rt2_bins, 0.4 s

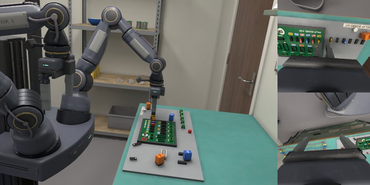R 219 -261 282, 0 0 -100, 0 100 0, 110. L 419 296 78, 0 0 -100, -10 100 0, 15. Base. Camera 571 -862 526, -19 93 -30, 97 22 7

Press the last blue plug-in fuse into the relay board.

0 128 128 128 128 128 128 0 120 188 116 128 128 128 220 128 128 128
